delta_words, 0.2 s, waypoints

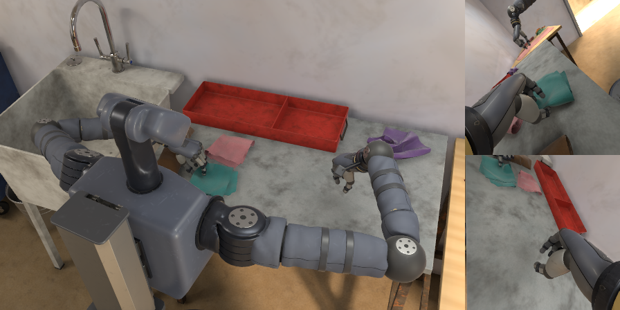R 257 1043 968, 0 100 -1, -44 1 90, 12, tips 15 28 124, 15 66 125, 7 44 74, -10 40 66, -21 39 60. L -180 1117 1118, 30 95 -12, -88 32 34, 13, tips 15 -27 124, 15 -66 125, 6 -44 73, -10 -40 66, -21 -39 59. Base. Camera 1141, -4 68 73, 100 6 0

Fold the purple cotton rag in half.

R right 0t500499500i500499500m500500500r500500500l500499501 L left 2 up 1 away 1 tipaway 0 open 4t500503500i500497500m500500501r500500500l501501499
